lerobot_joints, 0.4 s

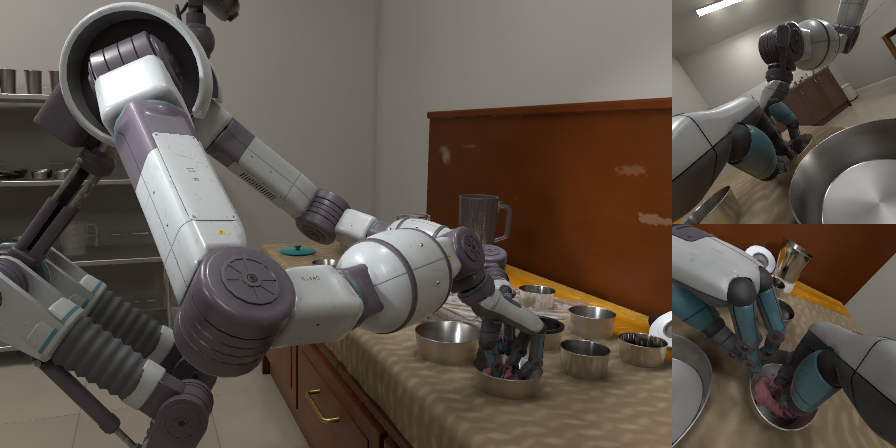R joints 60 50 -41 109 24 -68 58, 733 -284 587, 2 6 -100, 98 -20 1, 0, tips 19 39 152, 29 57 153, 6 58 153. L joints 84 12 -63 61 125 -58 -90, 739 -217 614, -12 -62 -77, 15 76 -63, 0, tips 20 -50 153, 30 -62 155, 5 -63 155. Torso joints 287. Base. Camera 278 -1213 1012, 14 98 -16, 99 -14 1
{"right_j1.pos": 60.2, "right_j2.pos": 49.7, "right_j3.pos": -41.4, "right_j4.pos": 108.7, "right_j5.pos": 23.9, "right_j6.pos": -67.9, "right_j7.pos": 58.1, "right_grip.pos": 0, "right_thumb_x.pos": 19.1, "right_thumb_y.pos": 39.2, "right_thumb_z.pos": 152.3, "right_index_x.pos": 29.4, "right_index_y.pos": 57.2, "right_index_z.pos": 153.1, "right_middle_x.pos": 6.1, "right_middle_y.pos": 58.0, "right_middle_z.pos": 152.9, "left_j1.pos": 84.3, "left_j2.pos": 11.6, "left_j3.pos": -63.1, "left_j4.pos": 60.9, "left_j5.pos": 125.4, "left_j6.pos": -58.2, "left_j7.pos": -90.0, "left_grip.pos": 0, "left_thumb_x.pos": 19.6, "left_thumb_y.pos": -50.0, "left_thumb_z.pos": 153.0, "left_index_x.pos": 29.7, "left_index_y.pos": -62.3, "left_index_z.pos": 154.8, "left_middle_x.pos": 5.2, "left_middle_y.pos": -63.2, "left_middle_z.pos": 154.8, "t1.pos": 287.0, "forward.pos": 0.0, "left.pos": 0.0, "turn_left.pos": 0.0}

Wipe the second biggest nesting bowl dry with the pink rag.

{"right_j1.pos": 60.0, "right_j2.pos": 49.5, "right_j3.pos": -41.5, "right_j4.pos": 108.2, "right_j5.pos": 23.4, "right_j6.pos": -67.4, "right_j7.pos": 58.2, "right_grip.pos": 0, "right_thumb_x.pos": 24.5, "right_thumb_y.pos": 64.6, "right_thumb_z.pos": 143.5, "right_index_x.pos": 28.5, "right_index_y.pos": 42.3, "right_index_z.pos": 146.2, "right_middle_x.pos": 6.8, "right_middle_y.pos": 51.6, "right_middle_z.pos": 149.4, "left_j1.pos": 84.3, "left_j2.pos": 11.3, "left_j3.pos": -63.4, "left_j4.pos": 60.1, "left_j5.pos": 125.3, "left_j6.pos": -58.5, "left_j7.pos": -89.9, "left_grip.pos": 0, "left_thumb_x.pos": 21.8, "left_thumb_y.pos": -54.8, "left_thumb_z.pos": 151.8, "left_index_x.pos": 29.3, "left_index_y.pos": -56.9, "left_index_z.pos": 153.0, "left_middle_x.pos": 5.6, "left_middle_y.pos": -59.7, "left_middle_z.pos": 153.7, "t1.pos": 286.8, "forward.pos": 0.0, "left.pos": 0.1, "turn_left.pos": 0.0}
